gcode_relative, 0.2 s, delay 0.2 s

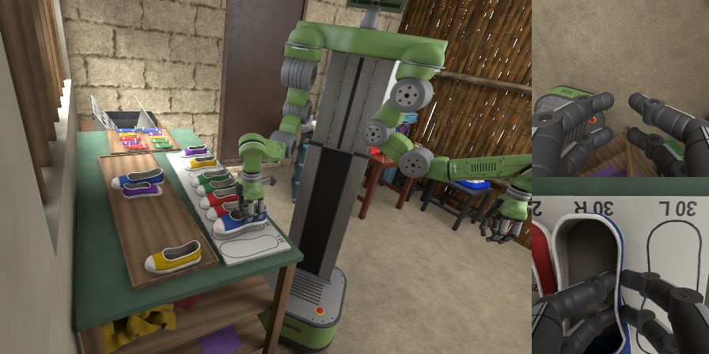R 424 -190 852, -5 8 -100, 63 78 3, 0, tips 19 -7 145, 18 6 145, -18 5 145, -18 -7 145. L 200 564 930, 0 1 -100, 96 27 0, 12, tips 18 15 147, 18 -14 147, -18 -14 147, -18 14 147. Base. Camera 1200 86 1420, -85 -27 -44, -36 92 13

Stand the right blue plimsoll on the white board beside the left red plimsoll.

T1 G91 G1 X0.0 Y0.2 Z-6.0
T1 M100 (thumb) -0.1 -17.8 12.2
T1 M100 (index) 0.0 24.9 20.9
T1 M100 (middle) 0.0 23.0 18.0
T1 M100 (ring) 0.0 -23.9 19.9
T2 G91 G1 X0.0 Y0.0 Z0.0 A0.0 B0.0 C0.0 S12.8
